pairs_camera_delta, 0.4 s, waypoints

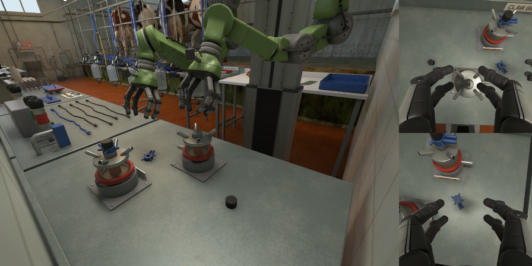R -210 -71 665, -16 98 11, -85 -19 48, 73, tips 18 -47 147, 18 42 146, -18 45 147, -18 -44 146. L -14 -72 538, -27 96 6, -78 -26 58, 46, tips 19 31 147, 18 -30 147, -18 -31 146, -18 31 146. Base. Camera 383, -4 -90 -44

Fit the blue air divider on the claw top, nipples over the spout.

R: position x=+10 y=+78 z=-11 rotation rx=-1.6 ry=-14.8 rz=-7.1 grip=-20 thumb thumb_x=+0 thumb_y=+12 thumb_z=+0 index index_x=+0 index_y=-9 index_z=+0 middle middle_x=+0 middle_y=-12 middle_z=+0 ring ring_x=+0 ring_y=+12 ring_z=+0 | L: position x=+37 y=+10 z=-79 rotation rx=+1.4 ry=-0.2 rz=-1.6 grip=+1 index index_x=+0 index_y=+0 index_z=+0 middle middle_x=+0 middle_y=+0 middle_z=+0 ring ring_x=+0 ring_y=+0 ring_z=+0 | base forward=+0 left=+0 turn_left=+0.0
